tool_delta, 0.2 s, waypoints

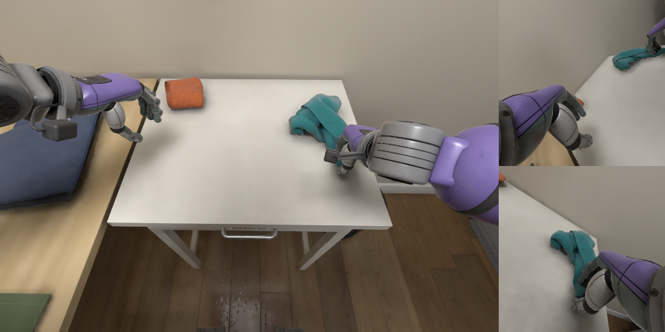R 208 419 293, 1 100 6, 21 -6 98, 30, tips 15 25 125, 21 70 125, 4 70 125, -13 69 121. L -199 315 305, 7 99 14, -45 16 -88, 36, tips 15 -21 124, 21 -73 125, 4 -72 125, -13 -73 122. Base. Head 0 56. Camera 1215, 0 83 56, 100 0 0

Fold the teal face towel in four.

R500499505501500500491t500505500i500495500m500496500r500495500 L500500500500500500499t500500500 B500500500 E499500
